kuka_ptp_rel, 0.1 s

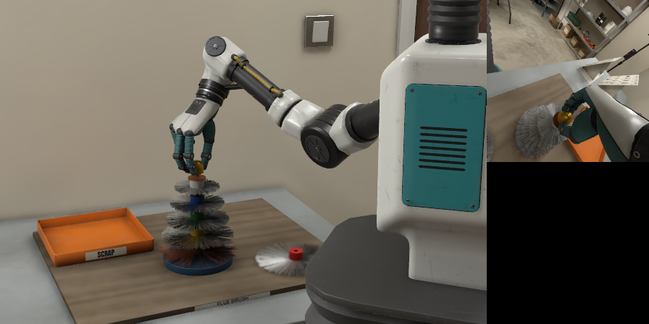R joints 50 34 69 65 -110 -66, 537 -396 988, -1 0 -100, 35 94 0, 22, tips 15 28 124, 24 65 126, 6 65 125, -10 43 55, -22 42 50. Torso joints 358. Base. Camera -97 1001 1468, 34 -89 -29, -93 -36 0

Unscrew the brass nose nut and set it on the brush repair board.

PTP_REL {A1 -0.46, A2 1.14, A3 1.03, A4 0.84, A5 0.29, A6 1.33}
GRIP(6.6)
